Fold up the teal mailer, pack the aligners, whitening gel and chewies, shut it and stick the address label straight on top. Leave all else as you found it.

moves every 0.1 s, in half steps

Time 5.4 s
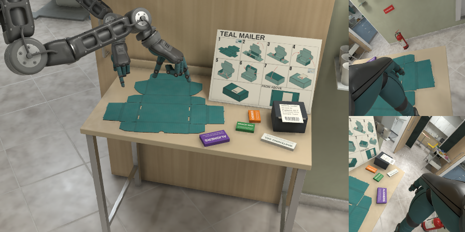C536 R494680549500600501596500473072t515488623i515606624m506544574r490540566e396635501 L437726626495600508468490594072t515512623i515394624m506456574r490460566e374625687

L395528492493534497500e468476501
L407522491493530497500e472478501
L422518493495524497500e478480500
L435512497495518497500e482484499
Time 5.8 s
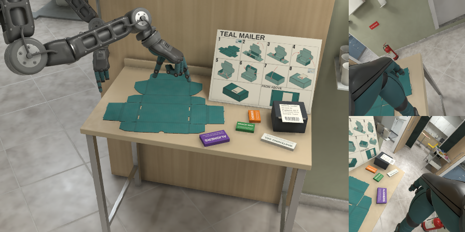C536 R494680549500600501596500473072t515488623i515606624m506544574r490540566e396635501 L418730624499600505487495599072t515512623i515394624m506456574r490460566e368621687

L451508498496514499500e486488500
L469504499498508498500e490492502
L486502498e496496501
L496500501500502500500e500498500
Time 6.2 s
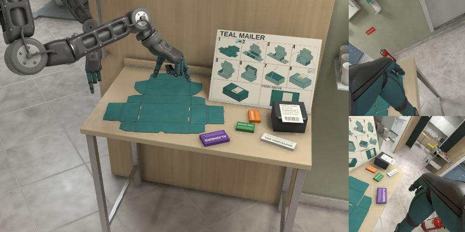C536 R494680549500600501596500473072t515488623i515606624m506544574r490540566e396635501 L412731623500600504492496600072t515512623i515394624m506456574r490460566e366619687

hold
hold
hold
R498500500
R496504499498498502500
